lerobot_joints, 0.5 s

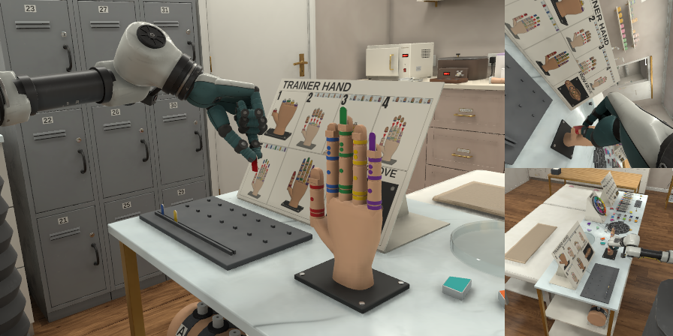R joints -8 39 104 -2 -54 17, 438 -507 179, 11 -51 -85, 99 -6 16, 0, tips 15 39 124, 17 51 125, 6 45 62, -10 42 56, -22 41 51. Torso joints 453. Base. Camera 7 -1083 331, 58 78 -24, 80 -60 -5
{"j1.pos": -8.0, "j2.pos": 39.4, "j3.pos": 103.5, "j4.pos": -2.3, "j5.pos": -54.4, "j6.pos": 16.6, "grip.pos": 0, "thumb_x.pos": 15.1, "thumb_y.pos": 38.8, "thumb_z.pos": 124.2, "index_x.pos": 17.1, "index_y.pos": 50.6, "index_z.pos": 125.4, "middle_x.pos": 6.2, "middle_y.pos": 44.6, "middle_z.pos": 62.5, "ring_x.pos": -9.8, "ring_y.pos": 42.1, "ring_z.pos": 56.3, "little_x.pos": -21.8, "little_y.pos": 41.5, "little_z.pos": 50.9, "t1.pos": 452.9, "forward.pos": 0.0, "left.pos": 0.0, "turn_left.pos": 0.0}

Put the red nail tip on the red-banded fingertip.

{"j1.pos": 1.0, "j2.pos": 47.8, "j3.pos": 91.2, "j4.pos": 10.5, "j5.pos": -50.3, "j6.pos": 9.9, "grip.pos": 0, "thumb_x.pos": 17.1, "thumb_y.pos": 49.8, "thumb_z.pos": 121.2, "index_x.pos": 18.6, "index_y.pos": 40.7, "index_z.pos": 122.0, "middle_x.pos": 6.2, "middle_y.pos": 44.6, "middle_z.pos": 62.4, "ring_x.pos": -10.8, "ring_y.pos": 43.1, "ring_z.pos": 55.3, "little_x.pos": -21.3, "little_y.pos": 40.9, "little_z.pos": 51.0, "t1.pos": 452.9, "forward.pos": 0.0, "left.pos": 0.1, "turn_left.pos": 0.0}
